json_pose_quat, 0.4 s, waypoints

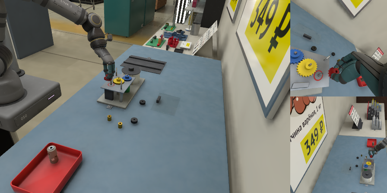R 425 187 138, 0 0 -100, 82 -57 0, 13, tips 13 25 104, 18 50 105, 3 49 105. Base. Camera 759 -486 528, -20 81 -55, 95 29 9
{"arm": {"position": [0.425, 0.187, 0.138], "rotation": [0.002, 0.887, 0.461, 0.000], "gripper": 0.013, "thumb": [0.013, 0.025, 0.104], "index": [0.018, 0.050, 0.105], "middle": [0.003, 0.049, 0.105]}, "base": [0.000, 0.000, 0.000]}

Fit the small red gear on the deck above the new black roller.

{"arm": {"position": [0.426, 0.214, 0.130], "rotation": [0.000, 0.865, 0.502, 0.001], "gripper": 0.000, "thumb": [0.014, 0.034, 0.101], "index": [0.017, 0.043, 0.103], "middle": [0.004, 0.046, 0.104]}}
